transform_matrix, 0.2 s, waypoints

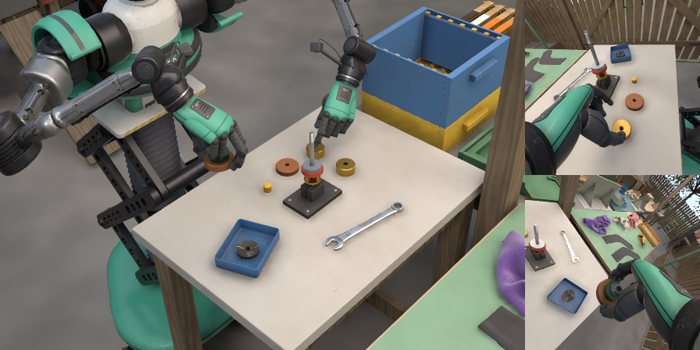R 517 -188 1117, -1 0 -100, 90 43 0, 50, tips 15 13 125, 24 78 125, 6 78 126, -10 43 56, -22 42 51. L 401 210 894, -32 -28 -91, -64 77 -1, 39, tips 15 -10 124, 15 -85 126, 6 -43 74, -10 -41 66, -22 -39 60. Base. Camera 1348 -825 1941, -57 51 -64, 70 71 -6
right matrix: -0.432 0.902 -0.005 0.517 0.902 0.432 0.004 -0.188 0.006 -0.003 -1.000 1.117; gripper: 0.050; thumb: 0.015 0.013 0.125; index: 0.024 0.078 0.125; middle: 0.006 0.078 0.126; ring: -0.010 0.043 0.056; little: -0.022 0.042 0.051
left matrix: -0.701 -0.636 -0.323 0.401 -0.574 0.772 -0.275 0.210 0.424 -0.008 -0.906 0.894; gripper: 0.039; thumb: 0.015 -0.010 0.124; index: 0.015 -0.085 0.126; middle: 0.006 -0.043 0.074; ring: -0.010 -0.041 0.066; little: -0.022 -0.039 0.060
base: 0.000 0.000 0.000

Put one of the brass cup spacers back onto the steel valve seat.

right gripper: 0.035; thumb: 0.016 0.032 0.122; index: 0.023 0.069 0.124; middle: 0.006 0.069 0.124; ring: -0.010 0.044 0.055
left matrix: -0.736 -0.580 -0.350 0.391 -0.525 0.815 -0.246 0.216 0.428 0.002 -0.904 0.876; gripper: 0.040; thumb: 0.015 -0.009 0.124; middle: 0.007 -0.043 0.075; ring: -0.010 -0.041 0.065; little: -0.021 -0.039 0.060
